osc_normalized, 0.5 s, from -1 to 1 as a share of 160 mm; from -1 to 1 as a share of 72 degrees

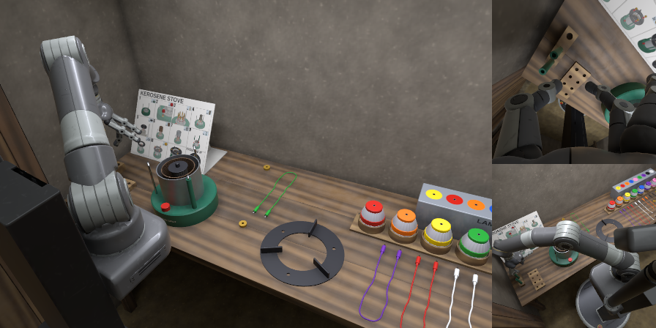R 432 551 999, 0 -1 -100, 67 -74 1, 42, tips 0 -34 176, 30 124 157, 0 31 178, -30 124 157. Base. Camera -260 -678 1764, 64 50 -58, 57 -82 -8

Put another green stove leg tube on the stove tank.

[0.010, 0.364, -0.204, 0.001, 0.001, -0.006, 0.45, 0.000, 0.000, 0.000, 0.000, 0.000, 0.000, 0.000, 0.000, 0.000, 0.000, 0.000, 0.000, 0.000, 0.000, 0.000]
